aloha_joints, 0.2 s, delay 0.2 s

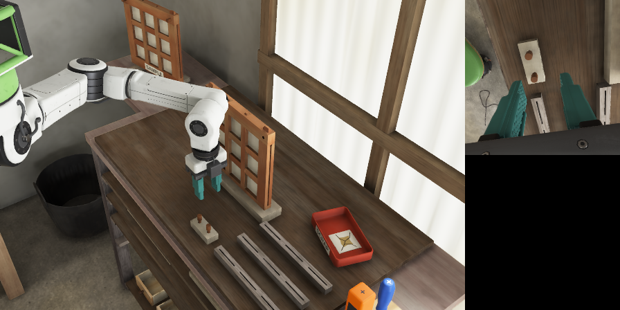R joints -22 76 96 101 -75 -87 34, 708 -227 1003, 0 0 -100, 91 -41 0, 42. Torso joints 546. Base. Camera -140 -813 1980, 66 39 -64, 51 -86 0
[-0.388, 1.324, 1.669, 1.758, -1.309, -1.523, 0.601, 0.44, 0.546, 0.000, 0.000, 0.000]

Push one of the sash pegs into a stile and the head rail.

[-0.344, 1.215, 1.753, 1.739, -1.187, -1.461, 0.540, 0.44, 0.546, 0.000, 0.000, -0.001]
